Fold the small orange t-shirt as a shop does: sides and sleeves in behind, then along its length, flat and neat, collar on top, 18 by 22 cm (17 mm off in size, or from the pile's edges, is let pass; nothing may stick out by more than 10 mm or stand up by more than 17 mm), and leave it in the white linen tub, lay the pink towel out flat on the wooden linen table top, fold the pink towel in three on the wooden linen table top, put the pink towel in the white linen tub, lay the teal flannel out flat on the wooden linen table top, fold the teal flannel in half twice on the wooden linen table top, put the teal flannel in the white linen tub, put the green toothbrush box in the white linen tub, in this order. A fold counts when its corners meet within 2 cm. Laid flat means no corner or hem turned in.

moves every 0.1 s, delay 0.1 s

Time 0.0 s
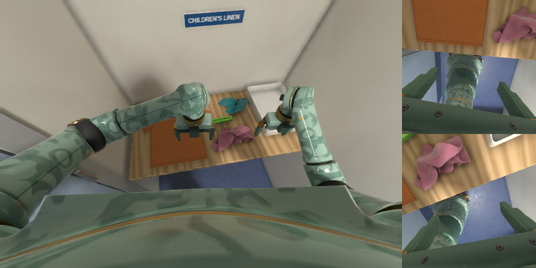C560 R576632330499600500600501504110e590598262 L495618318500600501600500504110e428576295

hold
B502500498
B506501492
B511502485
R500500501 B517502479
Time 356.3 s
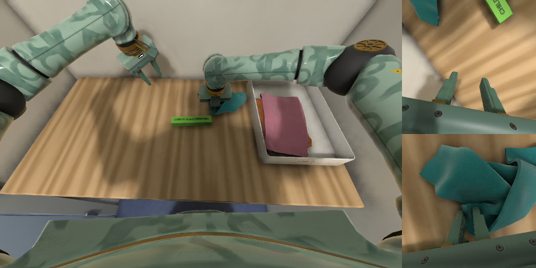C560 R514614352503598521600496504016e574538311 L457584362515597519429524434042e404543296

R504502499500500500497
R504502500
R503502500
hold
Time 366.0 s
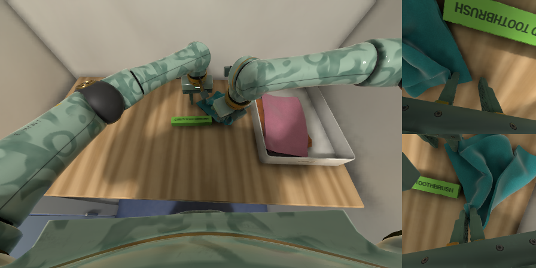C560 R520599326488597522588501547006e597530304 L498613359499600508400500493036e447553303

L508499499
L507500499
L505500499
hold
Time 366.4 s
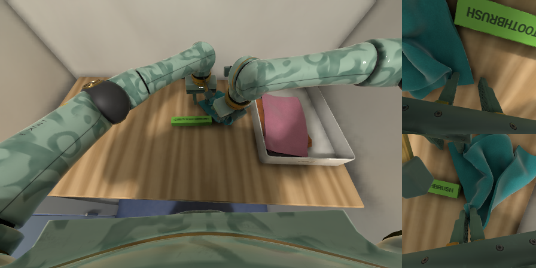C560 R520599326488597522588501547006e597530304 L501613359499600508400499493036e450553303

hold
L500499500
hold
L501500500500500499500
L500501500500503498500
L499502500500507497500
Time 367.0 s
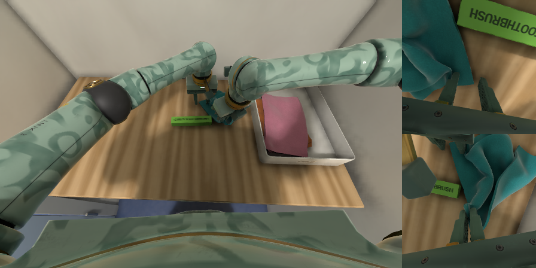C560 R520599326488597522588501547006e597530304 L501613359500600508400500494036e451553303

L500503501500508496500
L500504501500508496500
L500504501501509497500
L500503501501508497495
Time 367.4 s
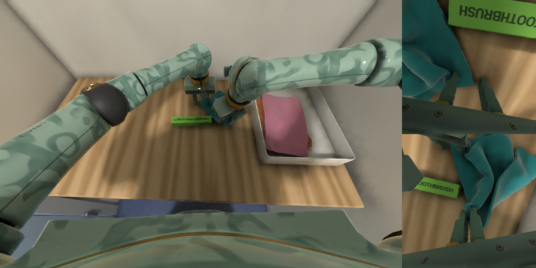C560 R520599326488597522588501547006e597530304 L501614360506599508400506506036e449555303

L501503500500505497500
L502503499499502498490
L503503499
L504503499500500498493
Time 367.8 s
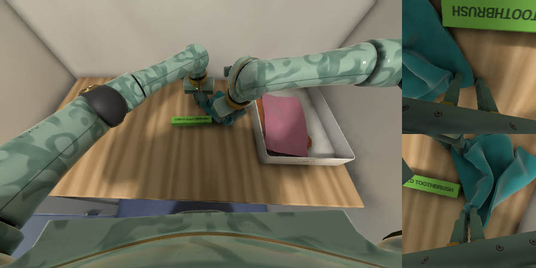C560 R520599327488597522588500547006e597530304 L502615360510599507401509512027e447556303

L505503499500500497500
hold
L503503499
L503503499500500499500
hold
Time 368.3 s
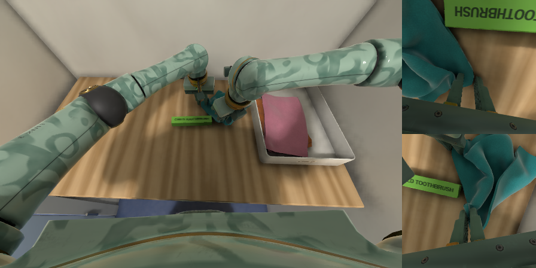C560 R520599326488597522588500547006e597530304 L503614360512599507401511512020e447556303

hold
L504503499500499498495
L505503499500499496490
L504502499499500496500
L503502500499500496500
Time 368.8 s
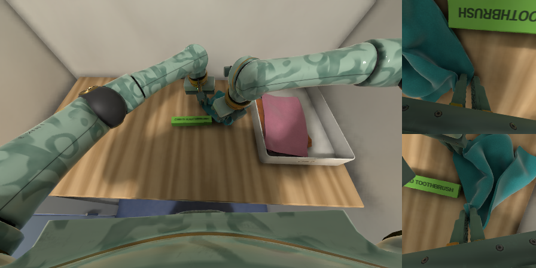C560 R520599327488597522588501547006e597530304 L504614360515599507402514512010e447556302

hold
hold
hold
L503503499500500496497
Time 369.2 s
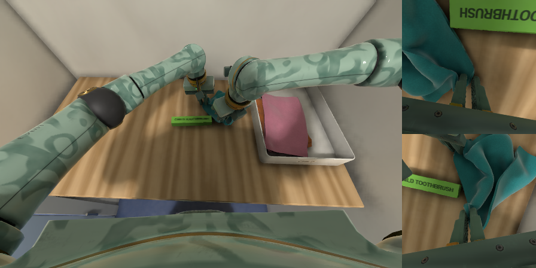C560 R520599327488597522588500547006e597530304 L504614360518598506402517512011e446557302

L503502499500500493495
hold
hold
hold
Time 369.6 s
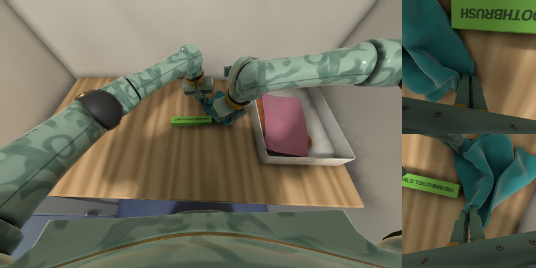C560 R520599326488597522588501547006e597530304 L504614360524597506403523512004e444558302

hold
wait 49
R501500500501498500500 L500500500499499500500
R501499501 L499498501499497501500
R501498501500497500500 L498495501499497501500
